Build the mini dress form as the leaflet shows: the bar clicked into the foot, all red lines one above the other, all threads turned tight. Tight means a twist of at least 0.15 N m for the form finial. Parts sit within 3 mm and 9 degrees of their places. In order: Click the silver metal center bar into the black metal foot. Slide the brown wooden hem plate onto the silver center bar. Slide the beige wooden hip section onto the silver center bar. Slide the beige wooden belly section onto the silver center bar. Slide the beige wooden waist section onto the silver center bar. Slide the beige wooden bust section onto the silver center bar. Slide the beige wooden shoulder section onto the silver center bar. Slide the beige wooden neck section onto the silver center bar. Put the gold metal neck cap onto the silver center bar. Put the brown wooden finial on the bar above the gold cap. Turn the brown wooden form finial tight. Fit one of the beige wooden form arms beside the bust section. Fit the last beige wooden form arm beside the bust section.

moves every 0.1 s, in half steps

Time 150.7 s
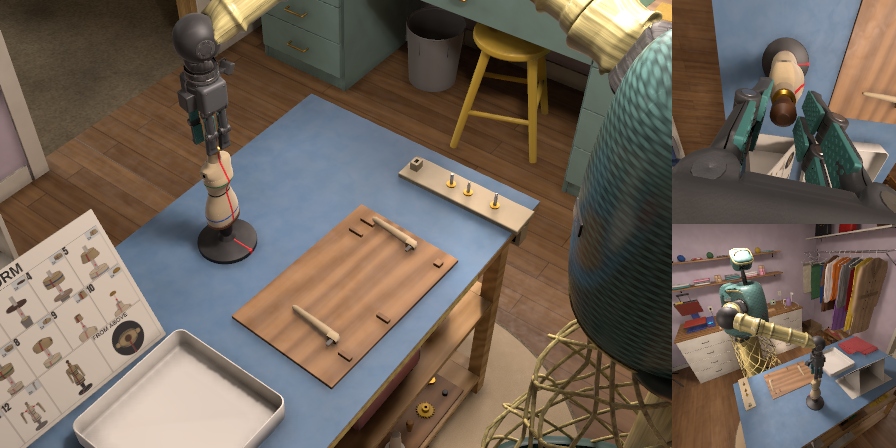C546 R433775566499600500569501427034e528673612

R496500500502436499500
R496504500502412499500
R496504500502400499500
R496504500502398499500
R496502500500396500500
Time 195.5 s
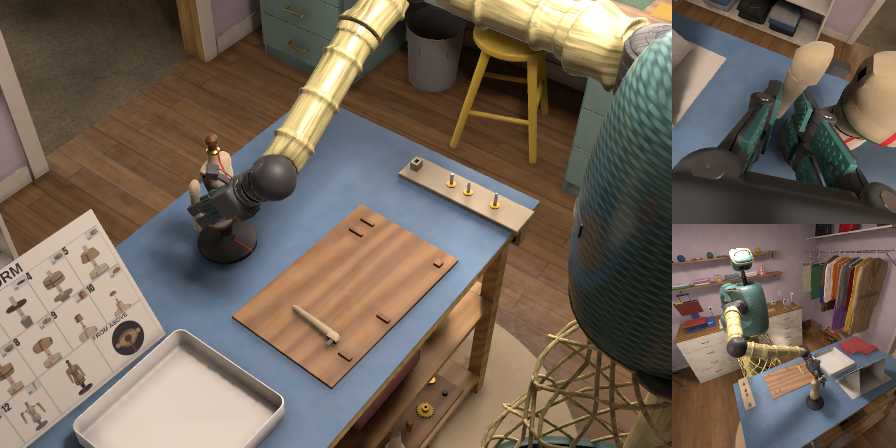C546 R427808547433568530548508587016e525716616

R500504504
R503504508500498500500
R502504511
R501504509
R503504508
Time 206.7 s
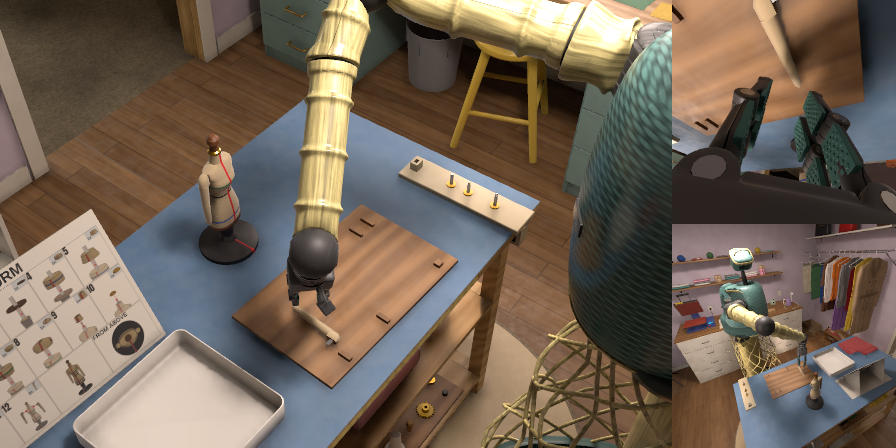C546 R481823508489590542402497481036e499699577

R522524479519460505500
R521522480519460507500
R522524479519460507500
R522526479518460506500
R521524480516464507500
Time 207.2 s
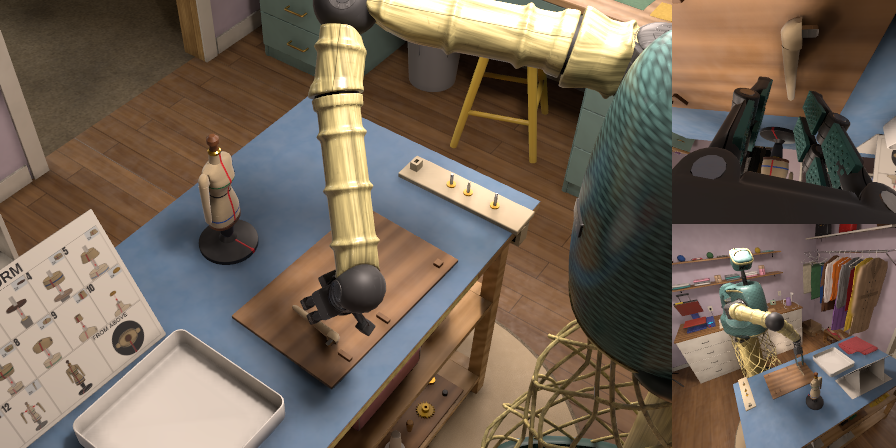C546 R487829503466581548416498445036e493699560

R517522482514468508500e485502446
R515518486512474504500
R510512489509480504500
R503508493504488502500
R501506497
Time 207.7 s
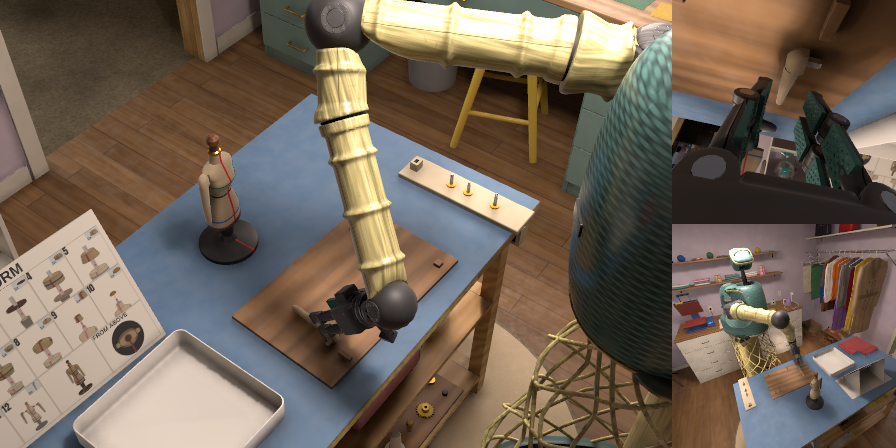C546 R491832500452574546430500428036e491701550

hold
R498504501502500499500
R497504499
hold
hold
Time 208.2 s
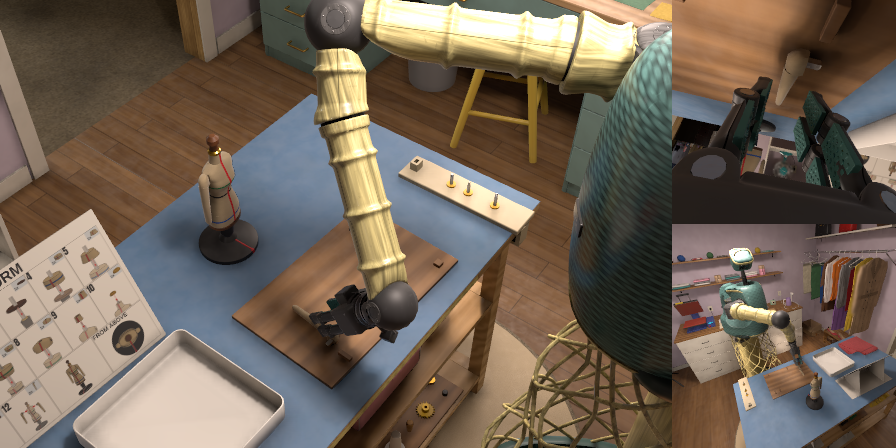C546 R491832500452574547431500428036e490701549

R489516509
R479528520
R472536527500498500500
R470536528
R472532527
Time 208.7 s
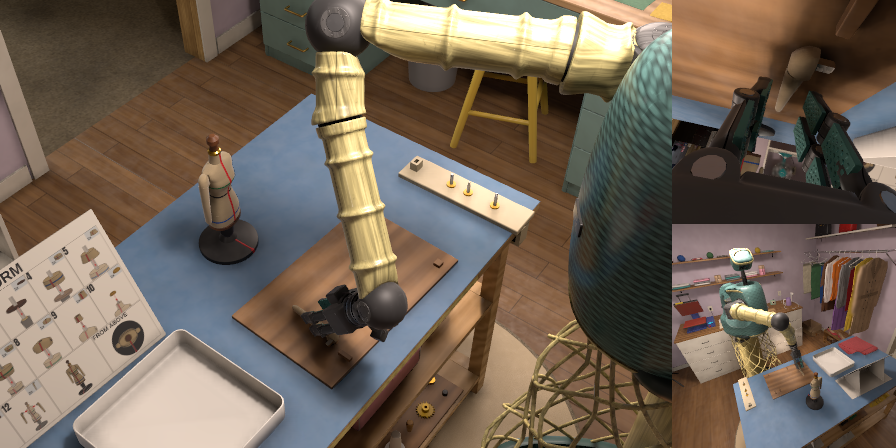C546 R486838505451574546431500427036e491704551

R476526522
R479520515
R486516511
hold
hold
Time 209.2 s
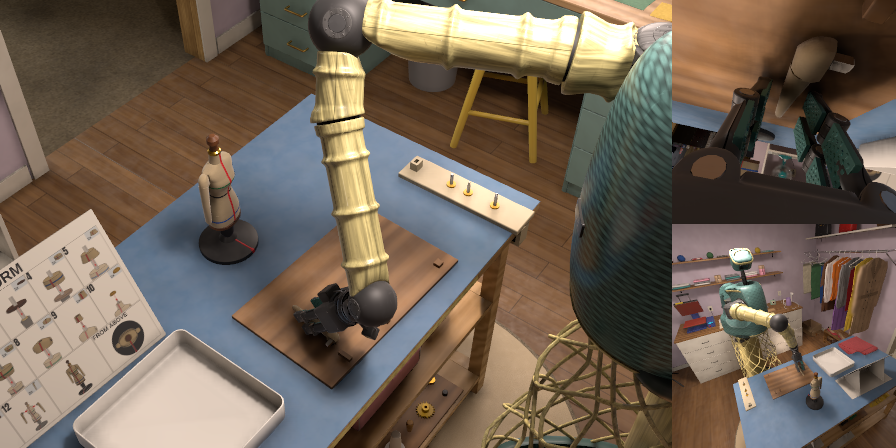C546 R483841508452575546431500427036e491705554

R491514508501500502490
R491514508501500502490
R490514506501500502490
R491514505501500502490
R491514505501500502490
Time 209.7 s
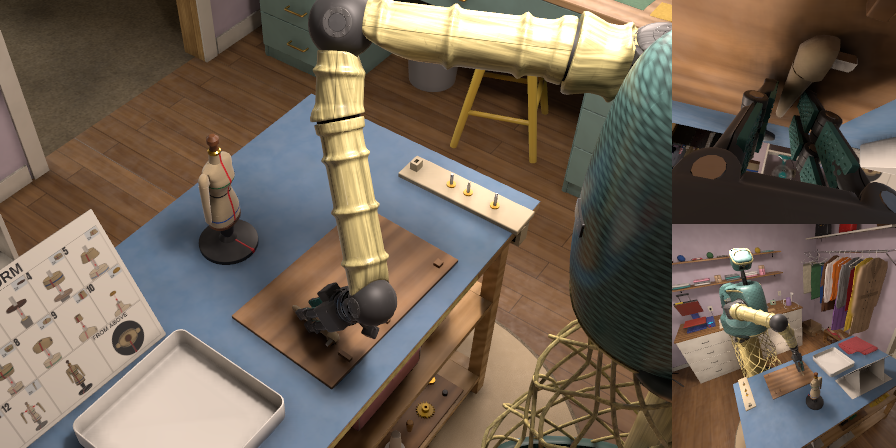C546 R483841509452575546431500427018e491705554

R491514505501500502491
R493512504501500502492
R495512503500500500492
R495504503500500500492e503494508
R495486503
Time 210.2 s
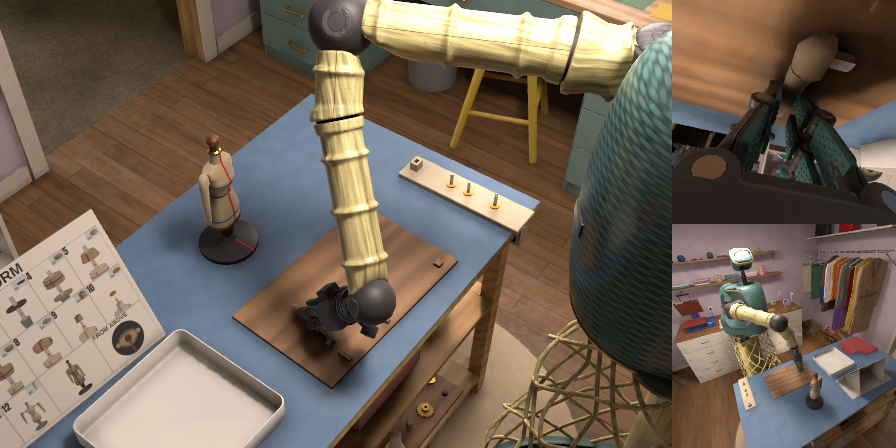C546 R482841509452575546431500427015e491705555

R495464508499500498500
R500446519496500493500
R499448543489498486500
R496462570482496478500
R497476591476494473500e572422639
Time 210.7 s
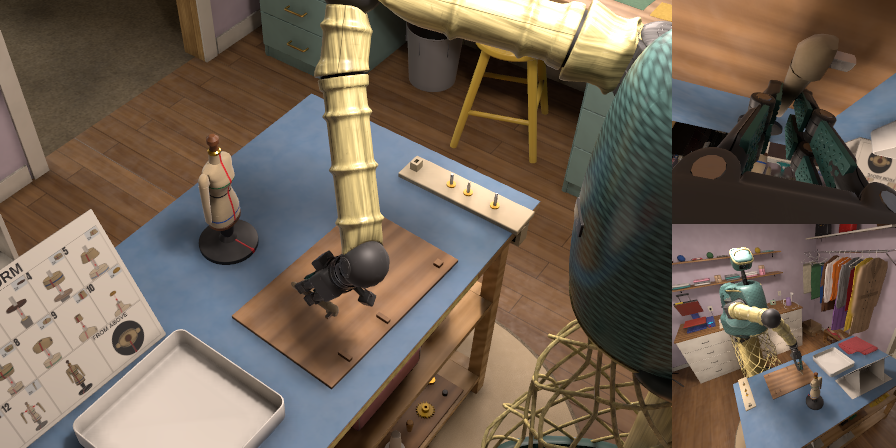C546 R482829518458582539433501426015e497690570

R497482598475494471500e586426647
R497480598474494469500e595428639
R497480598476494468500e595428615
R496482596476494468500e593432598
R493482591477494470500e586442583
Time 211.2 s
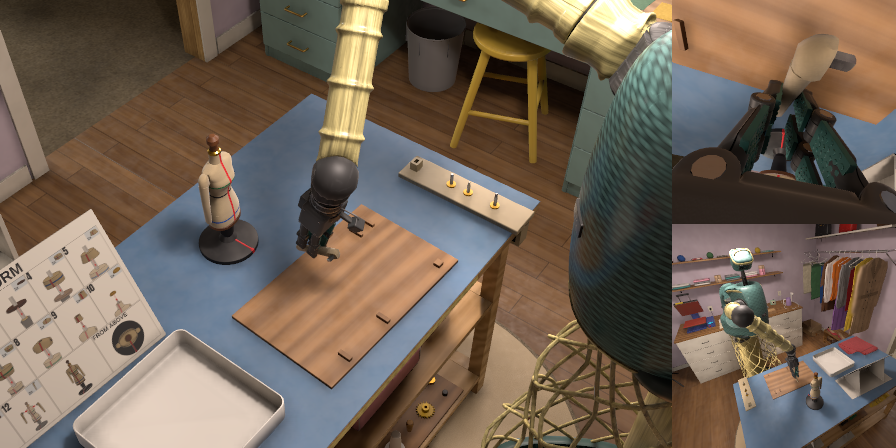C546 R482823544481597517438501422015e518674601

R485480587479494470500e581454574
R478480582479496470500e578478574
R469482580479496470500e574506574
R460482579480496468500e566520569
R450482575482496467500
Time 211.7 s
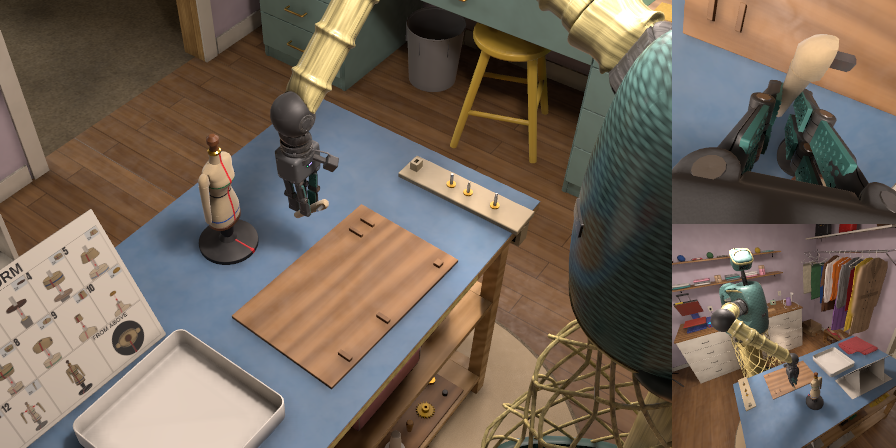C546 R476817566509600496442502419015e533676618

R442480569482494467500
R434480564482494467500
R427480561483496466500
R422480560485496465500
R420482557485494465500
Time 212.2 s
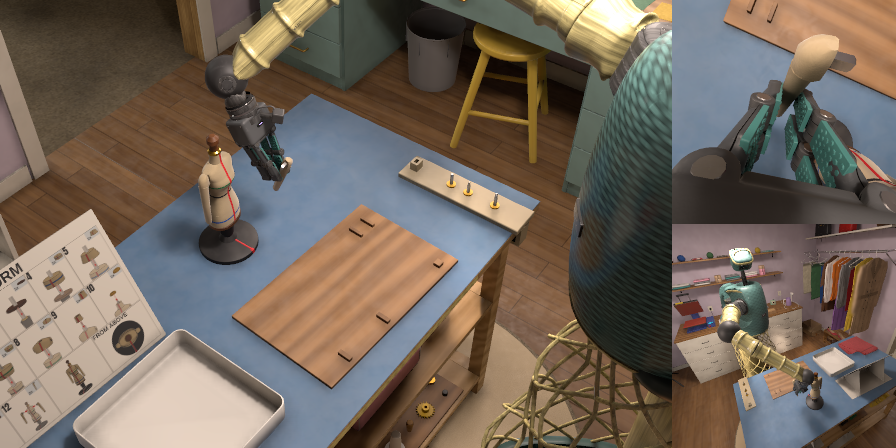C546 R458810583540590480446505416015e526692616

R423482555484494467500
R432484549488496472500
R439488545491496475500
R446496534494496475500
R458510512494496478500
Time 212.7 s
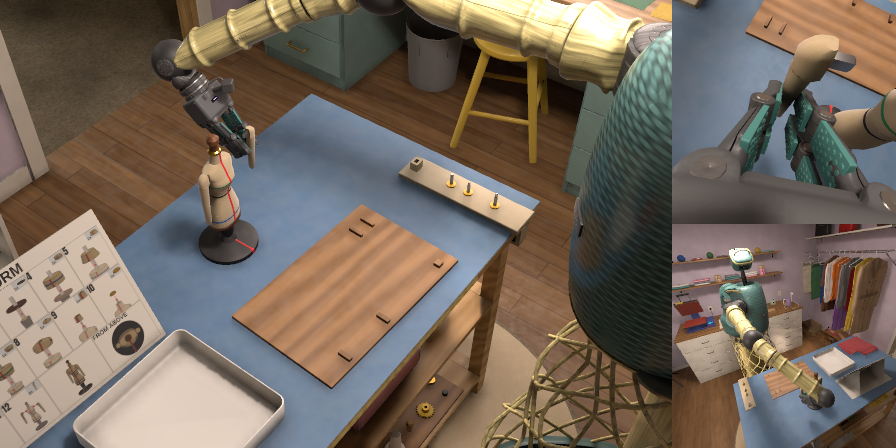C546 R442805595561574471451507413015e509715595

R475522490497496483500
R494524478
R502520480502498496500
R499512491
hold
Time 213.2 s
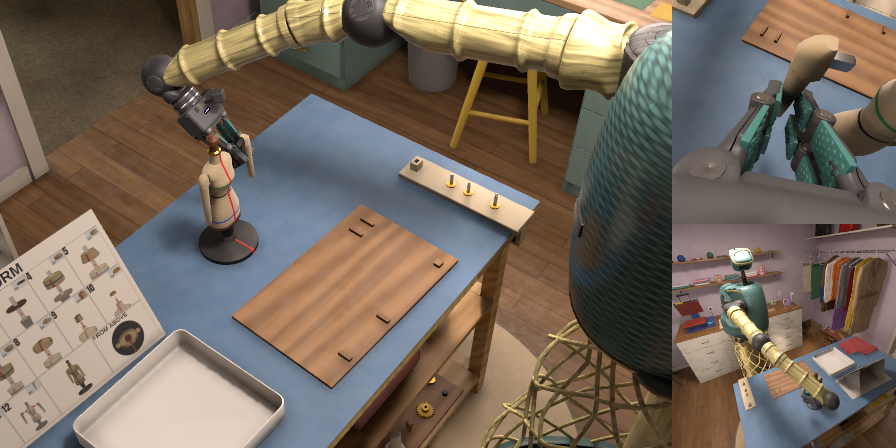C546 R441808591567568471453508412015e505722588

hold
hold
R481504493500504500500
R475504482500506500500
R472506477500506500500
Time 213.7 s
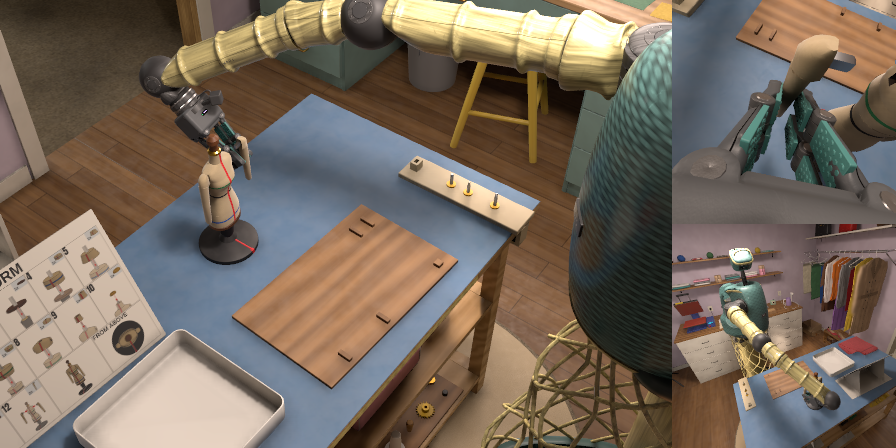C546 R439808589566568469451508413015e505723587

R473508479500506500500
R480506491
hold
hold
hold
